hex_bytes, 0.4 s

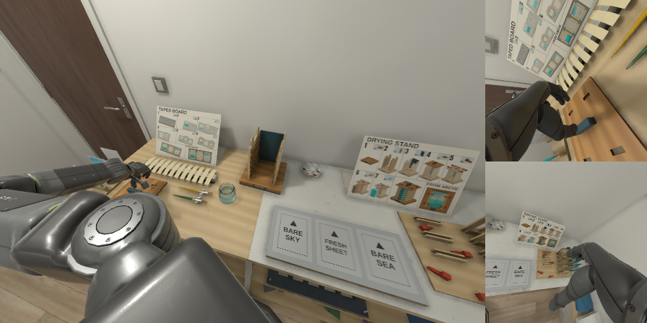R 495 38 82, 0 100 0, 71 0 70, 96, tips 15 -12 123, 21 106 124, 4 106 125, -13 107 122, -28 104 102. L -479 574 507, -43 90 11, -27 -1 -96, 50, tips 15 -14 124, 24 -80 126, 7 -79 125, -10 -40 66, -21 -39 59. Base. Head 46 42. Camera 669, 0 67 75, 100 0 0

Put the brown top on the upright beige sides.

8037FB7FE8008008000008008008008008008008008008008008008008008008006A98FC9E08287BA8237A7800800800800800800800800800800800800800800800800800800800800
